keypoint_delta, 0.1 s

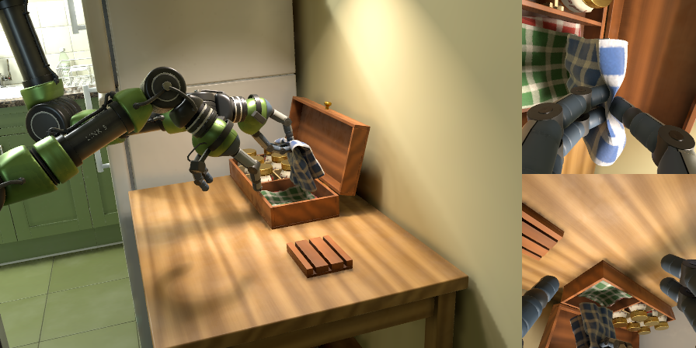R -84 350 970, 15 90 40, -93 0 36, 93, tips 0 -55 145, 12 54 146, -12 55 146. L 40 346 1214, 65 71 27, 66 -70 27, 0, tips 0 8 147, 12 -7 148, -12 -8 148. Base. Camera 522, -2 33 94, 100 7 0

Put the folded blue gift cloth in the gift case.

R500500500504500499496500502t500501500i500500500m500500500 L521504507500500500500501500t500466478i500526485m500526485 B500500500
